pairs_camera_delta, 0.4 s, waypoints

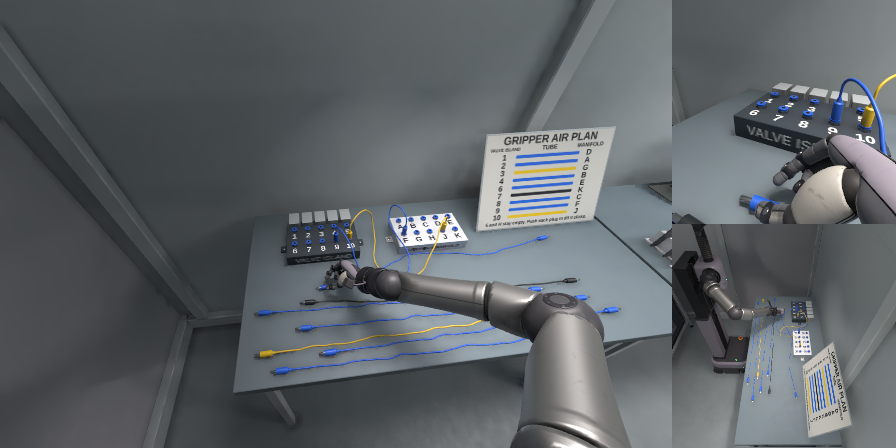R -20 158 746, -70 55 45, -11 -71 69, 10, tips 13 23 104, 13 55 105, 5 36 63, -8 33 56. Base. Camera 677, 0 -70 -72

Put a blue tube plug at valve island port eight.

position x=-6 y=+17 z=+15 rotation rx=-0.1 ry=-2.9 rz=-2.9 grip=+1 thumb thumb_x=+0 thumb_y=+0 thumb_z=+0 index index_x=+0 index_y=+0 index_z=+0 middle middle_x=+0 middle_y=+0 middle_z=+0 ring ring_x=+0 ring_y=+0 ring_z=+0 | base forward=+0 left=+0 turn_left=+0.0
